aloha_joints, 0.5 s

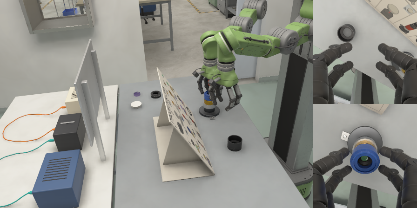R joints -37 20 43 39 136 126 -111, 504 124 955, 0 0 -100, 25 -97 0, 50, tips 18 -33 147, 18 32 146, -18 33 146, -18 -33 147. L joints 17 3 71 36 123 144 -138, 539 339 1033, -1 -1 -100, 43 -90 0, 42, tips 18 29 147, 18 -29 147, -18 -29 146, -18 29 147. Torso joints 804. Base. Camera 983 1182 1625, -17 -83 -53, -96 25 -8
[0.298, 0.056, 1.241, 0.634, 2.147, 2.516, -2.416, 0.33, 0.018, 0.029, 0.147, 0.018, -0.029, 0.147, -0.018, -0.029, 0.146, -0.018, 0.029, 0.147, -0.650, 0.342, 0.743, 0.677, 2.370, 2.191, -1.942, 0.39, 0.018, -0.033, 0.147, 0.018, 0.032, 0.146, -0.018, 0.033, 0.146, -0.018, -0.033, 0.147, 0.804, 0.000, 0.000, 0.000]

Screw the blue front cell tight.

[0.298, 0.056, 1.241, 0.634, 2.148, 2.516, -2.416, 0.33, 0.018, 0.029, 0.147, 0.018, -0.029, 0.147, -0.018, -0.029, 0.146, -0.018, 0.028, 0.146, -0.651, 0.315, 0.856, 0.550, 2.407, 2.126, -2.836, 0.29, 0.018, -0.025, 0.147, 0.018, 0.025, 0.146, -0.018, 0.025, 0.147, -0.018, -0.025, 0.147, 0.804, 0.000, 0.000, 0.000]
